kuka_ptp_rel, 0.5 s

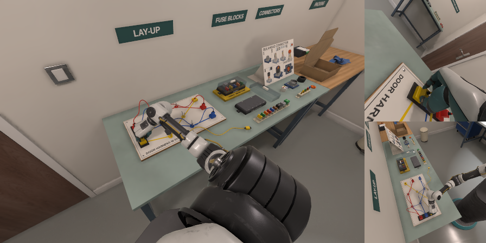R joints 16 31 91 64 -78 -73, 505 -321 48, 28 -3 -96, 34 94 7, 6, tips 12 34 123, 15 65 126, 6 46 62, -10 43 56, -22 42 50. Torso joints 435. Base. Head -52 45. Camera 44 -69 680, 43 -55 -72, -79 -62 0

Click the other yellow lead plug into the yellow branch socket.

PTP_REL {A1 -19.82, A2 15.61, A3 22.28, A4 6.01, A5 23.74, A6 5.04}
GRIP(23.8)
SET_thumb({thumb_x 0.7, thumb_y -14.4, thumb_z 1.2})
SET_index({index_x -0.3, index_y 10.0, index_z -0.2})
SET_middle({middle_x 0.0, middle_y -2.0, middle_z 8.4})
SET_ring({ring_x 0.1, ring_y -1.5, ring_z 4.8})
SET_little({little_x -0.5, little_y -1.3, little_z 4.1})
SET_base({forward -0.3, left 0.1, turn_left -0.03})
